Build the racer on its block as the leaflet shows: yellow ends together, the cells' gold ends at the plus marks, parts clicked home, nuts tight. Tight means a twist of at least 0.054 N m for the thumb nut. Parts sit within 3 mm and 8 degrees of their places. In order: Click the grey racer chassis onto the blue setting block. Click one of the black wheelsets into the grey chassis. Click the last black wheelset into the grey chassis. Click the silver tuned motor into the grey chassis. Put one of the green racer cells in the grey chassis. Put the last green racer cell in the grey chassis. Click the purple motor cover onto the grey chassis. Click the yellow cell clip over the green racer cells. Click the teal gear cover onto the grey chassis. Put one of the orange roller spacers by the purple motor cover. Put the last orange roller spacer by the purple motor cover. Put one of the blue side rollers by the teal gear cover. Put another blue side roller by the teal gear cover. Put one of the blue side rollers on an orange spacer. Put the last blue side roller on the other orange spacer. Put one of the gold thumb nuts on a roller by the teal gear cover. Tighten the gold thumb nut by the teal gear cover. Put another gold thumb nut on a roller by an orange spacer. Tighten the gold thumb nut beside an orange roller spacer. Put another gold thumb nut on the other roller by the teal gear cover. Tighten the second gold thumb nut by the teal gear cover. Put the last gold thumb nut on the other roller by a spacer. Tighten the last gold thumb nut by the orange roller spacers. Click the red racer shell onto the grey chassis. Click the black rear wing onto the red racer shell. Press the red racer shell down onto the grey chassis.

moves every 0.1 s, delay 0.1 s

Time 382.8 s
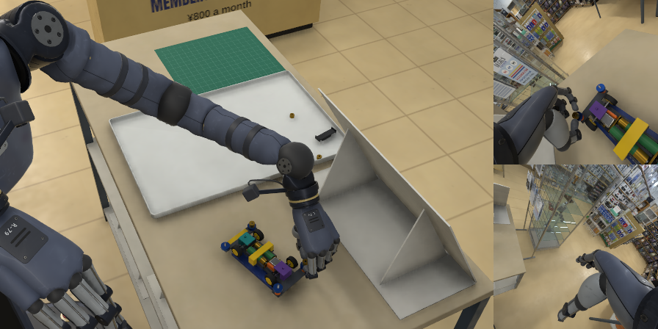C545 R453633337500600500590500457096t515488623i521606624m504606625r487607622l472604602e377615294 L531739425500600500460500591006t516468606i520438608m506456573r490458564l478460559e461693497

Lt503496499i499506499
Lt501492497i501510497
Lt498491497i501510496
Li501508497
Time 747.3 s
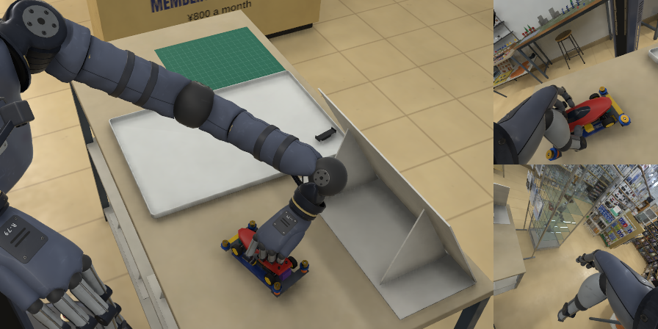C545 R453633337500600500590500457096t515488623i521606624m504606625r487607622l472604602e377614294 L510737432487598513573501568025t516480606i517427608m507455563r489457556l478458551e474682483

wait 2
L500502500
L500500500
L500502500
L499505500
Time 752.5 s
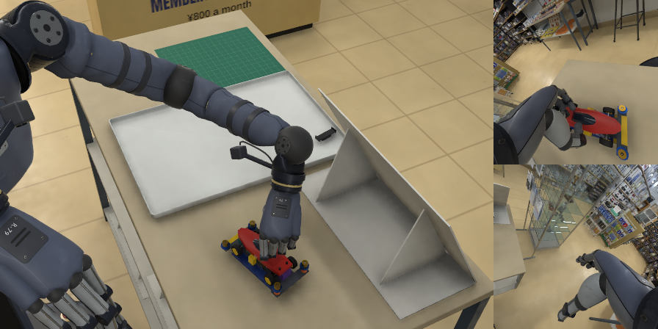C545 R453633337500600500590500457096t515488623i521606624m504606625r487607622l472604602e377615294 L511732431493600507504493600014t517475607i518436608m507456574r490460566l479461560e461687508

L500500500499468495500t501496500i501505500
L500500500498468496500t500496500i500505500
L501500500498470497500t500496500i500505500
L501500500498472497500t500496499i501505500
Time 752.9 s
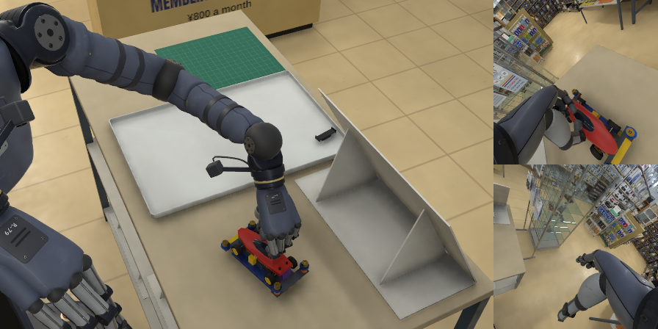C545 R453633337500600500590500457096t515488623i521606624m504606625r487607622l472604602e377615294 L511732431497600502458497591006t518470607i518442608m507456574r490460566l479461560e454690514

L501501500498477497500t500496499i501505499
L500501500499484498500t500496499i501505499
L500500500499492499500t500496500i500503500
L500501500500497500500t500496500
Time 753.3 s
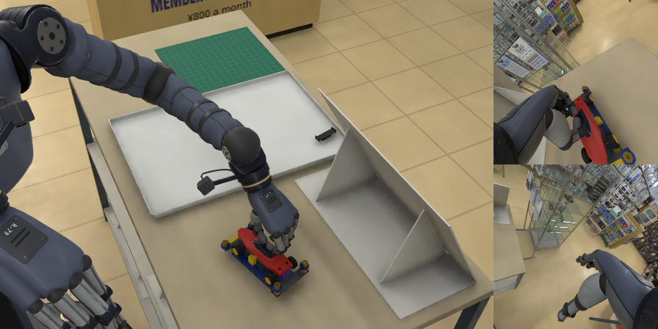C545 R453633337500600500590500457096t515488623i521606624m504606625r487607622l472604602e377615294 L512732431500600500433500574000t518465606i519448607m507456574r490460566l479461560e450693514

L500504500t500496500
L500508500t500496500
L500509500t500496500
L499509500t500495500
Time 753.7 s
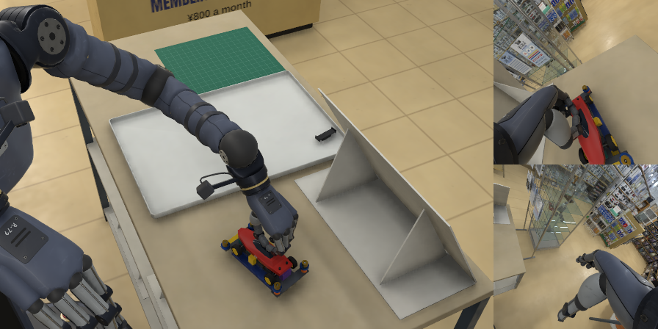C545 R453633337500600500590500457096t515488623i521606624m504606625r487607622l472604602e377615294 L512734431501600500432501573000t518461606i519449607m507456574r490460566l479461560e449694514

L499512500t500499499i500502499r500500499
L499515500t501496498i501505498m500500497r500500497l500500498
L499518501t501494496i501507497
L498521501t501493497m500500497r500500497l501500497
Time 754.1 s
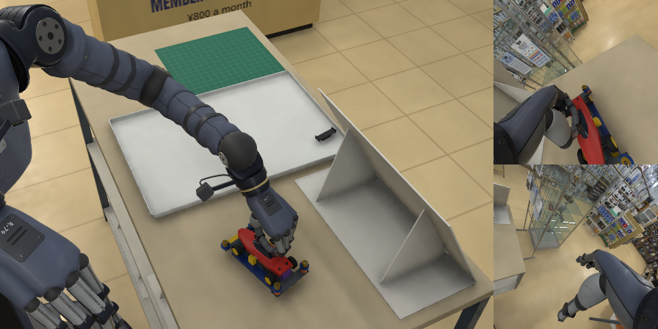C545 R452633337500600500591500457096t515488623i521606624m504606625r487607622l472604602e377615294 L512734431502600499432502573000t518461605i520450606m507456573r490460565l478461559e449694514

Lm500500497r500500497
Lm500500497l501499498
Lm500500497r500500497l501500498
Lm500500497l500500498
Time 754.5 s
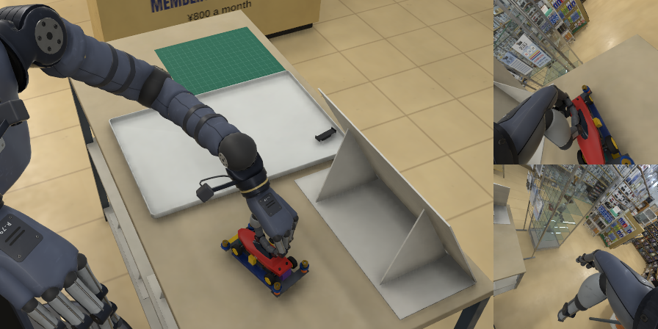C545 R452633337500600500590500457096t515488623i521606624m504606625r487607622l472604602e377615294 L512735431502600498432503573000t518461604i520450605m507456569r490460561l479460556e449694514

Lm500500497r500499497l500500498
L497522502
L497524502m500500497r500499497l500499498
L497525502
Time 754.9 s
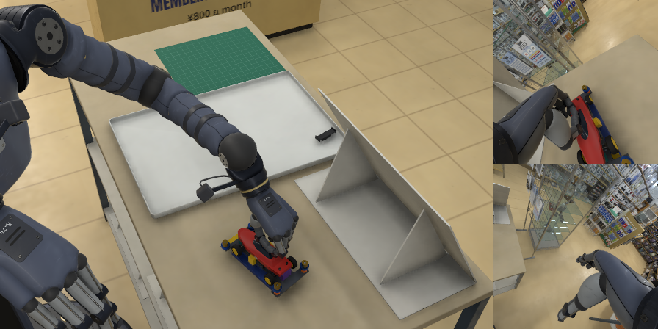C545 R452633337500600500590500457096t515488623i521606624m504606625r487607622l472604602e377615294 L512735431502600498432503573000t518461603i520450604m507456566r490459559l479460554e449694514

hold
Lm500499498r500499499l500499499
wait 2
L497527502r500499499
L497529502
hold
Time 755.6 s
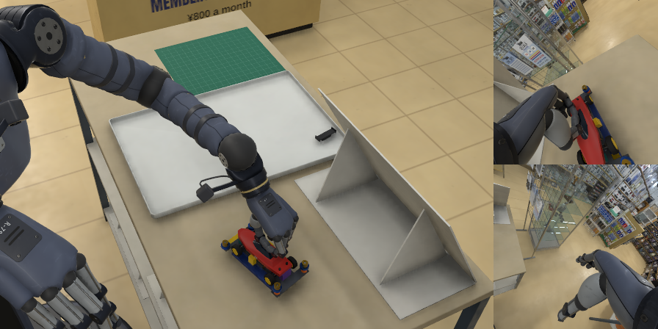C545 R451633337500600500590500457096t515488623i521606624m504606625r487607622l472604602e377615294 L513735431503600498432504573000t518461603i520450604m507455562r490458556l478458551e449694513

hold
hold
L497520503t500494501i500503501m500500501r500500501
L497511503t500502503i499494503m499500504r500500503l501502502
L497497502t499511504i497485504m499501509r500502508l501503504
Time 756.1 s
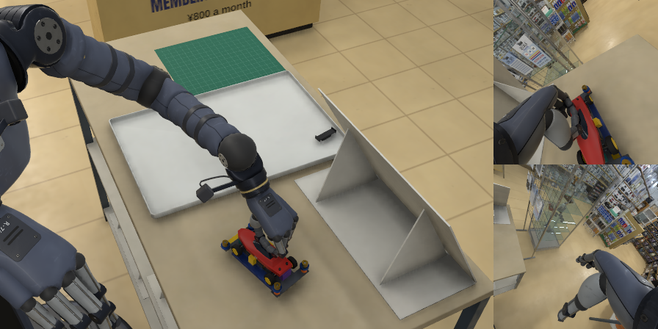C545 R452633337500600500590500457096t515488623i521606624m504606625r487607622l472604602e377615294 L512735431502600498432503573000t518461603i520449604m507455563r490458556l478458551e449694514

L497483502t499514504i497482504m500501506r500501506l500501504
L499475501t500515502i498483502m500500504r500501503l500501503
L499477500t500507500i499493500m500500502r500500502l500500502
L499488499m500500504r500500502
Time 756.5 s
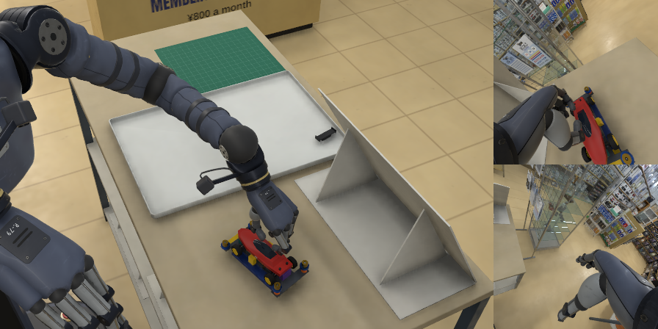C545 R453633337500600500590500457096t515488623i521606624m504606625r487607622l472604602e377615294 L512728432500600500432500573017t517475607i517430608m506456570r490459563l478461556e451692515

Li500501500l501500502
Lr500500502
Ll500500502
Lr500501501
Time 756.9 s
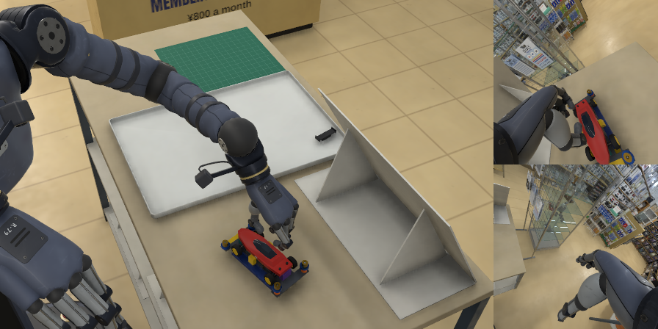C545 R453633337500600500590500457096t515488623i521606624m504606625r487607622l472604602e377615294 L512726431500600500432500574018t517476606i517430608m506456574r490459565l479461558e451691515

Lt500502504i499496506l500500501
L500500500t501511514i498485515
Lt500524517i498473516
Lt499530512i500470508
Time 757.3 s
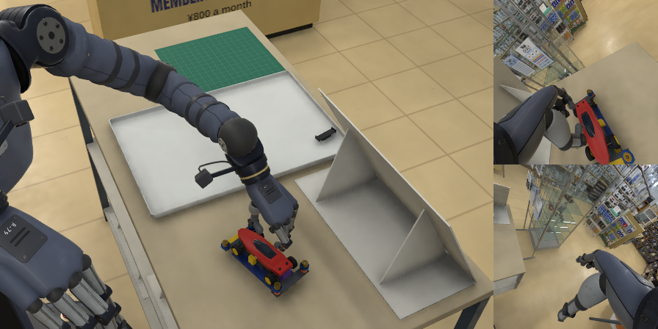C545 R453633337500600500590500457096t515488623i521606624m504606625r487607622l472604602e377615294 L512726431500600500432500574030t518483616i515420620m506456574r490460566l479461559e451691515

Lt499525503
Lt498513499
hold
hold
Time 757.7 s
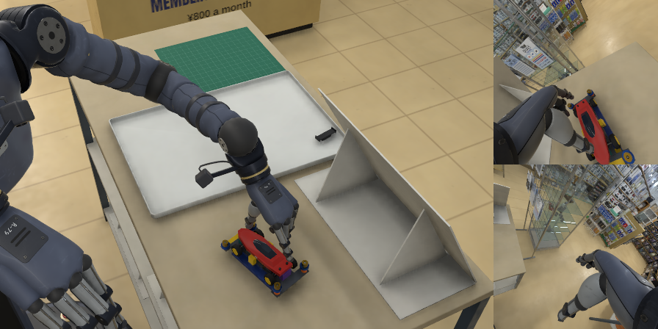C545 R453633337500600500590500457096t515488623i521606624m504606625r487607622l472604602e377615294 L512726431500600500432500574071t515512623i516395624m506456574r490460566l479461559e451691515

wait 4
L500500508499497500500t500497501i500509502
L501500519498493500500t500489501i500517502
L502500532497487499500t500489501
L503500542496483499500t500488500i500505500e475494526
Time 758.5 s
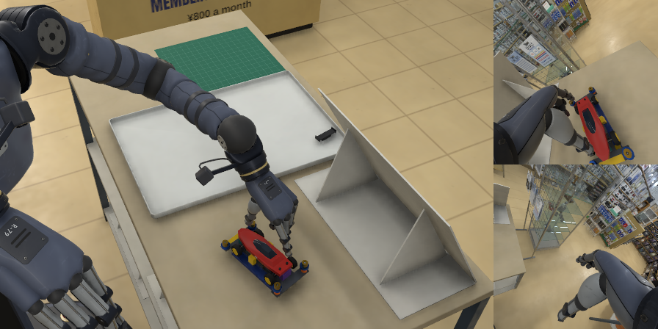C545 R453633336500600500590500457096t515488623i521606624m504606625r487607622l472604602e377615294 L512726437501600498427502568058t515505625i516407626m506456574r490460566l479461559e447690521

L504501550496480499500t500499500i500501500
L505501554496477500500t500495501i500507500m500500499r500500499l500500499
L507502556495477500500t500498500i500501500m500500501r499500500l501500500
L508502556495477500500t500491500i500505500m500500499r500500499l500500499
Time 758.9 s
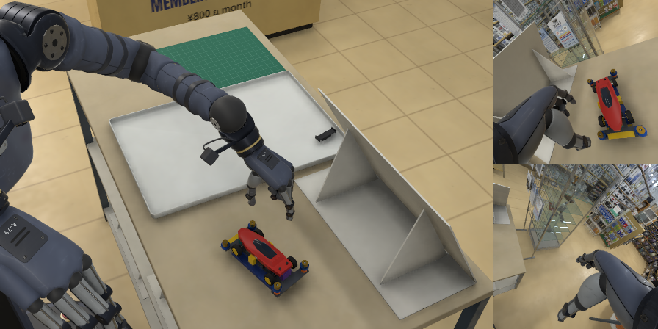C545 R453633337500600500590500457096t515488623i521606624m504606625r487607622l472604602e377614294 L514726458503600492409506542048t515498625i516414626m506456574r490460566l479461559e434685533

L509503556495477500500t500501499i500497499m500500501r500500501l500500501
L510503555495477501500t499500500i500501500
L513504555495478501500t500502500i500497500
L515505555496478501500
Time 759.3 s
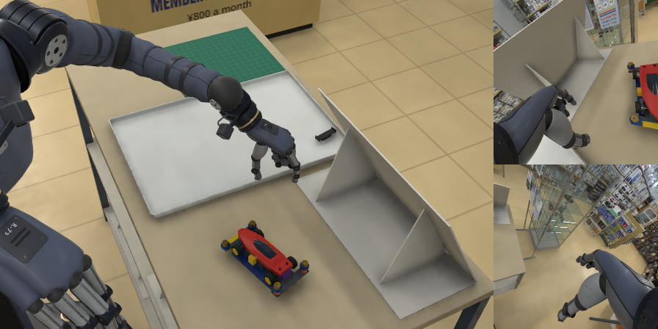C545 R453633337500600500590500457096t515488623i521606624m504606625r487607622l472604602e377614294 L519727482506599485401508509046t515495625i516413625m506456574r490460566l478461560e424684538

L517506554496478501500
L519507553495478502500
L522508551495479501500
L526509549495480501500
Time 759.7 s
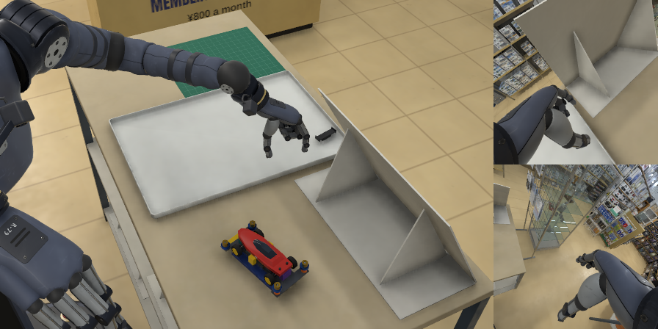C545 R453633337500600500590500457096t515488623i521606624m504606625r487607622l472604602e377614294 L527729505510597480403505476046t515495625i516412626m506456574r490460566l478461560e422687536

L529510546495482501500
L533511543496483501500
L535512537497485500500
L536512531498487499500
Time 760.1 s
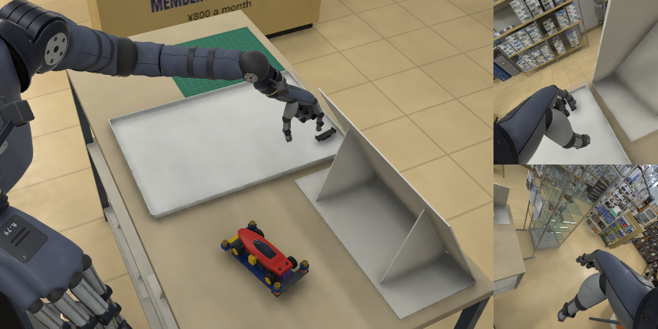C545 R453633337500600500590500457096t515488623i521606624m504606625r487607622l472604602e377614294 L540734525514596476413501451046t515495625i516412626m506456575r490460567l478461560e432688532

L529510522499491499500
L521507514499494499500
L511504506
L504501501
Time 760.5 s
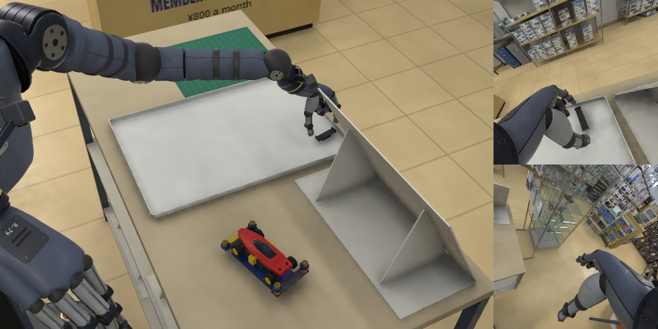C545 R453633337500600500590500457096t515488623i521606624m504606625r487607622l472604602e377614294 L551738534518595475420500441046t515495625i516412626m506456575r490460567l478461560e442688527

hold
hold
L498505499501499500500
L496510498
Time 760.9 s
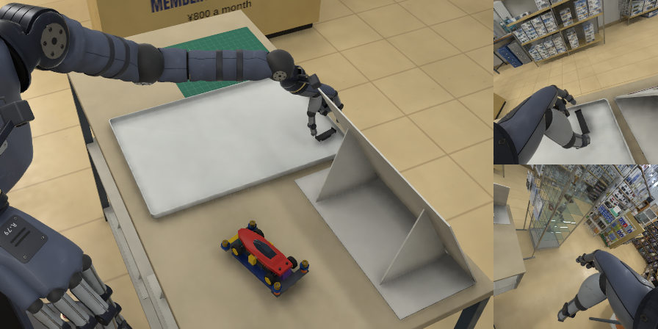C545 R453633337500600500590500457096t515488623i521606624m504606625r487607622l472604602e377614294 L551738534519595475420500440046t515495625i516412626m506456575r490460567l478461560e442688526

L497511498500499500500
L499508499
L498505498
L497503498
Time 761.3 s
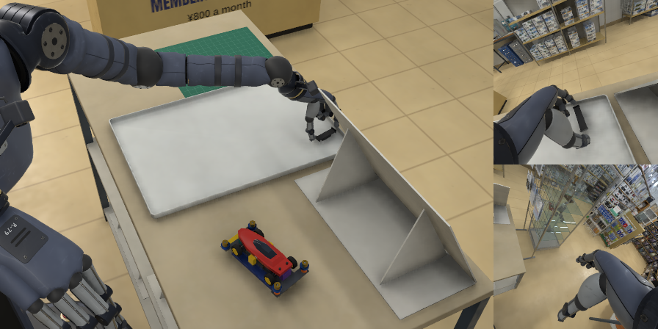C545 R453633337500600500590500457096t515488623i521606624m504606625r487607622l472604602e377614294 L550742533519595476420500439046t515495625i516412626m506456575r490460567l478461560e441690525

L497504498
L499506499
hold
L500501500
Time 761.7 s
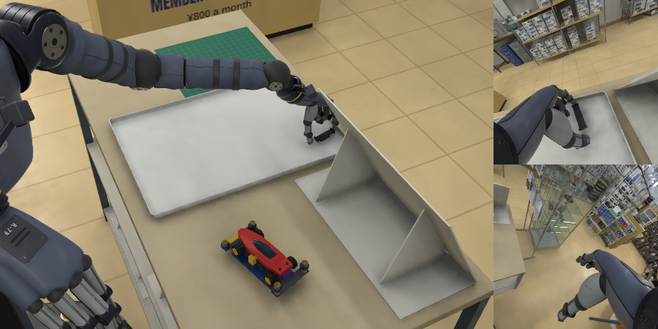C545 R453633337500600500590500457096t515488623i521606624m504606625r487607622l472604602e377614294 L549745532519595476420500439046t515495625i516412626m506456575r490460567l478461560e440691525

hold
Lt500497500i500505500
hold
Lt500497500
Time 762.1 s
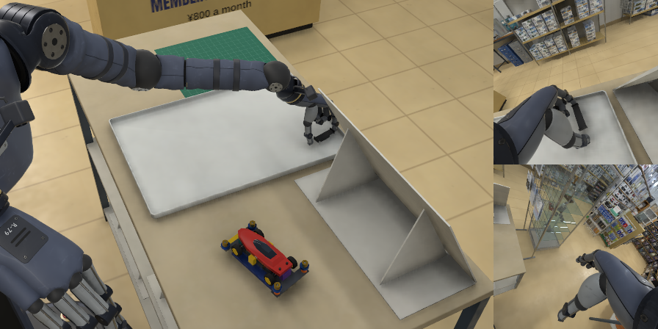C545 R453633337500600500590500457096t515488623i521606624m504606625r487607622l472604602e377614294 L549744532519595476420500439043t515494625i516415626m506456575r490460567l478461560e440691525

Lt500497500i500505500
Lt500497500
Lt500497500i500505500
Lt500497500i500505500
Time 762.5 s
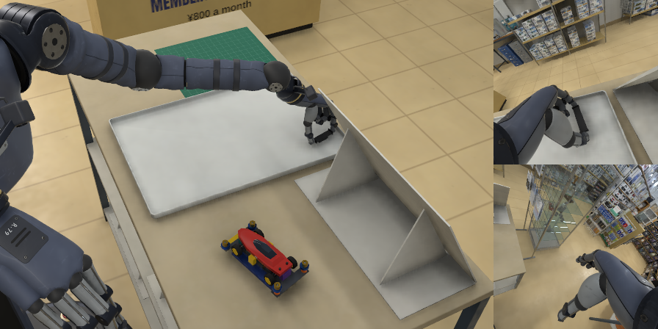C545 R453633337500600500590500457096t515488623i521606624m504606625r487607622l472604602e377614294 L549745532519595476420500439038t515491625i516420626m506456575r490460567l478461560e440691525

Lt500499500i500503500r500500499
Lt500494499i500506499m500500498r500500498l501499498
Lt501489499i501510498m500500497r500500497
Li501510499m500500497r500500497l501500497
Lt501487499i501512499m500500497r500500497l501500497
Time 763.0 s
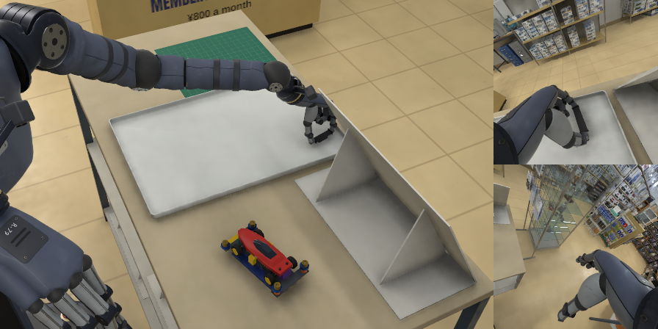C545 R453633337500600500590500457096t515488623i521606624m504606625r487607622l472604602e377614294 L549745532519595476420500439036t515490624i515422625m506456572r490460564l479460558e440691525

Lm500500497r500500497
Lt500487499m500500497r500500497l500500498
Lm500500497r500500497l500500498
hold
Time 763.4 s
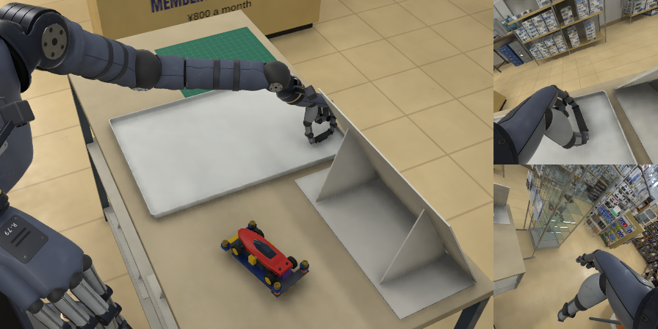C545 R453633337500600500590500457096t515488623i521606624m504606625r487607622l472604602e377614294 L549745532519595476420500439036t515490624i515422625m506456568r490460560l479460554e440691525

Li501513498m500500497r500499497l500499498
L499495499
L497486498m500500497l500499498
L488479493r499499499
L475478483e474499516
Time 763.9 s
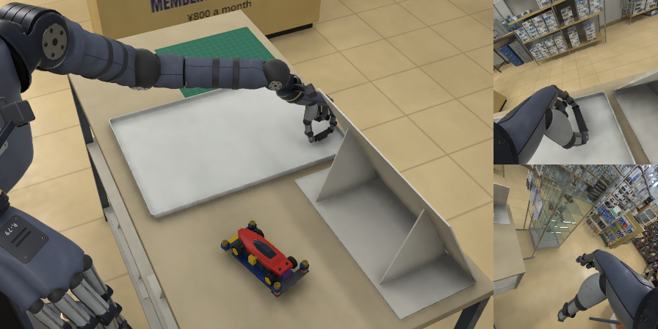C545 R453633337500600500590500457096t515488623i521606624m504606625r487607622l472604602e377614294 L548741532519595476420501439036t515490624i515422625m506456565r490459557l479459552e437690527

L464480475500499500500m500499498r500499499l500499499
L459482470499499501500
L458485466499499501500
L459486464t501488499r500499499
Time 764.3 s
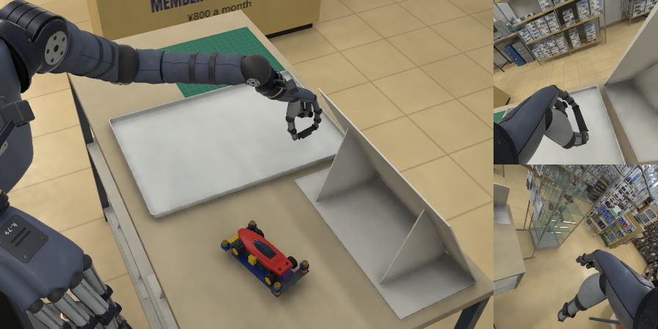C545 R453633337500600500590500457096t515488623i521606624m504606625r487607622l472604602e377615294 L533732521519595476421500438036t515490624i515422625m506455562r490458556l478458551e423692531

L464488460500499501500
L472490454e489510492
L479492448499499501500e500511488
L486494445499499501500e508514482
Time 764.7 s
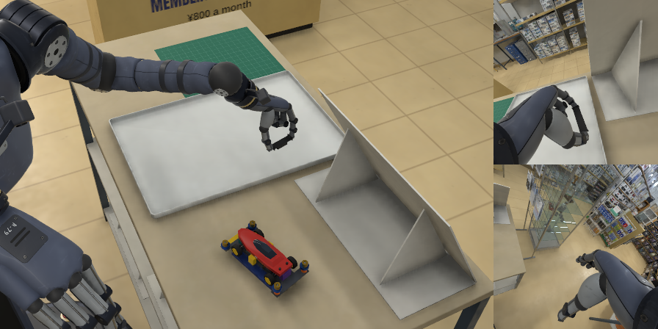C545 R453633337500600500590500457096t515488623i521606624m504606625r487607622l472604602e377615294 L519727503519595476422500437036t515490624i515422625m506455562r490457556l478458551e416697528

L491495444500499501500e514516477
L494496444500499500500e519516474
L496498444e522516470
L499498444500499500500e523516466
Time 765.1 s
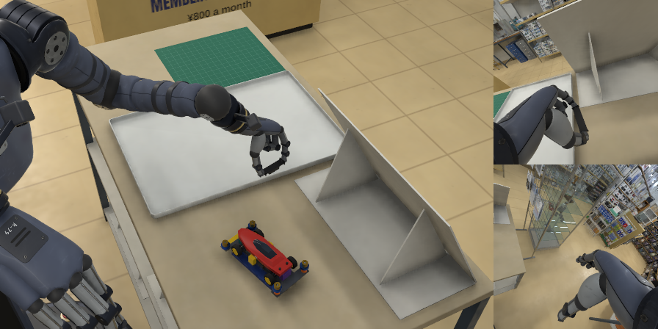C545 R453633337500600500590500457096t515488623i521606624m504606625r487607622l472604602e377615294 L515725479520595477424500435036t515490624i515422625m506455562r490457556l478458551e424704517

L501498444e524514461
L503499444e523512459
L504500444499499500500e522510457
L505500444e521508455
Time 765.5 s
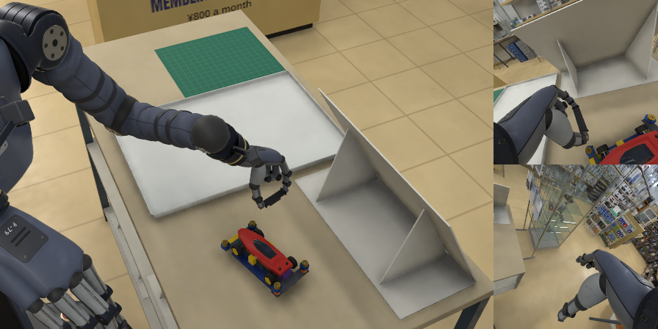C545 R453633337500600500590500457096t515488623i521606624m504606625r487607622l472604602e377614294 L516724454520595477424500435036t515490624i515422625m506455562r490457556l478458551e434710499

L505501445e520505454
L506501446500500500500e518501455
L506500454500499500500e514499461
L504500465e510498470
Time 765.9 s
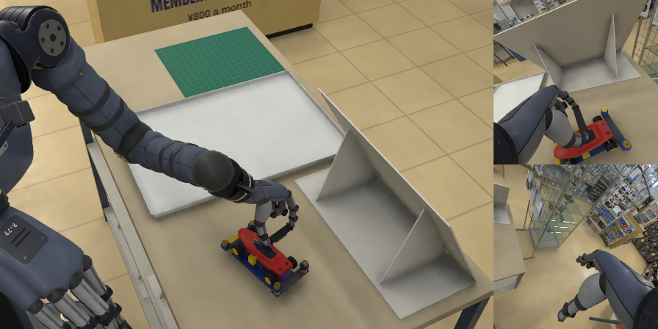C545 R453633337500600500590500457096t515488623i521606624m504606625r487607622l472604602e377614294 L518725431520595477425500434036t515490624i515422625m506455562r490457556l478458551e441711480

L502500479
L501500492
hold
hold
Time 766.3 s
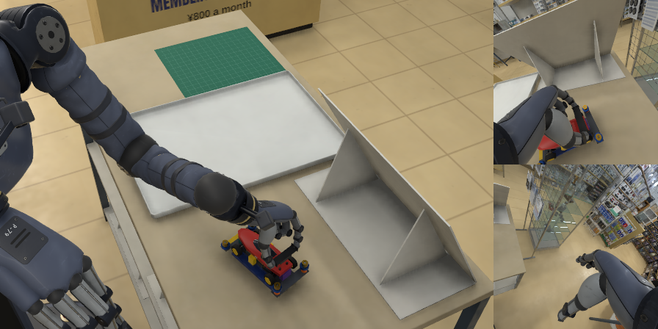C545 R453633337500600500590500457096t515488623i521606624m504606625r487607622l472604602e377615294 L519725423521595477426500433036t515490624i515422625m506455562r490457556l478458551e443710475

hold
hold
L500507500
L499513501500499500500
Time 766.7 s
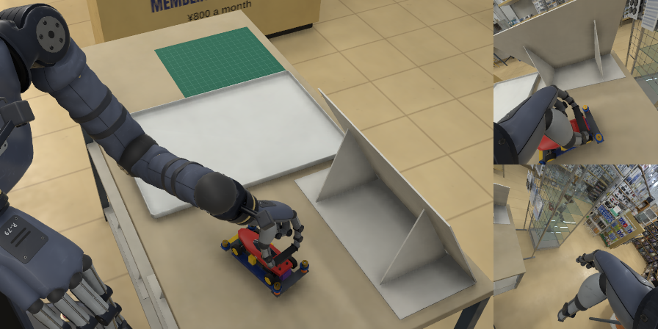C545 R453633337500600500590500457096t515488623i521606624m504606625r487607622l472604602e377615294 L519725423521595477426500433036t515490624i515422625m506455562r490457556l478458551e442710476

L499514501
L500510500
L500508500
L500507500
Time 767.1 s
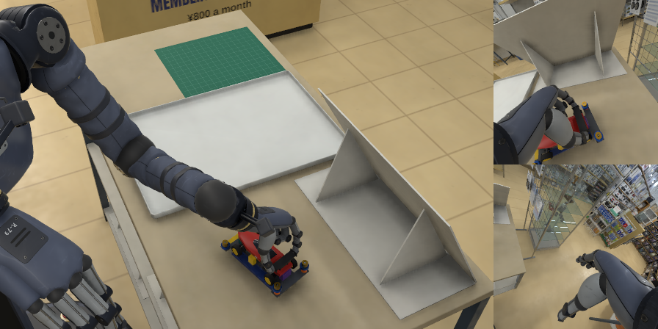C545 R453633337500600500590500457096t515488623i521606624m504606625r487607622l472604602e377615294 L519730423521595477426500433036t515490624i515422625m506455562r490457556l478458551e440711476

hold
hold
Lt502485499i501513498
L500500500t501488500i501510499
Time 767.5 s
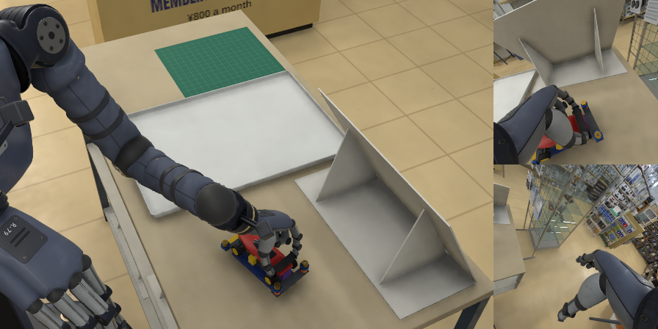C545 R453633337500600500590500457096t515488623i521606624m504606625r487607622l472604602e377615294 L519732423521595477426500433036t515490624i515422625m506455562r490457556l478458551e440711476

Lt500496500i500504500
Lt499501500i500499500
Lt500502500i500498500
Lt500503500i500497500
Lt500503500i500497500
